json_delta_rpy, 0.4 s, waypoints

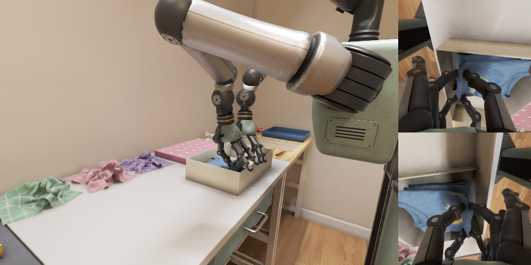R 373 -47 96, -11 15 -98, -99 2 12, 2, tips 0 -6 144, 23 77 146, 0 13 145, -23 78 145. L 379 51 98, -13 -16 -98, 99 -4 -13, 2, tips 0 5 144, 23 -83 144, 0 -16 146, -23 -88 141. Base. Camera 64 754 352, 54 -82 -19, -83 -55 5

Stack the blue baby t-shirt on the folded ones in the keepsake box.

{"right": {"position": {"x": -0.1, "y": -0.2, "z": -1.9}, "rotation": {"roll": 0.0, "pitch": 0.0, "yaw": 0.5}, "grip": 0.00, "thumb": {"thumb_x": 0.0, "thumb_y": 16.7, "thumb_z": -9.0}, "index": {"index_x": 0.0, "index_y": 0.4, "index_z": -0.2}, "middle": {"middle_x": 0.0, "middle_y": -25.2, "middle_z": -13.3}, "ring": {"ring_x": 0.0, "ring_y": -0.1, "ring_z": 0.1}}, "left": {"position": {"x": 0.1, "y": 0.1, "z": -1.4}, "grip": 0.00, "thumb": {"thumb_x": 0.0, "thumb_y": -17.5, "thumb_z": -10.6}, "index": {"index_x": 0.0, "index_y": -5.3, "index_z": -3.9}, "middle": {"middle_x": 0.0, "middle_y": 26.5, "middle_z": -12.3}, "ring": {"ring_x": 0.0, "ring_y": -1.4, "ring_z": -0.6}}}
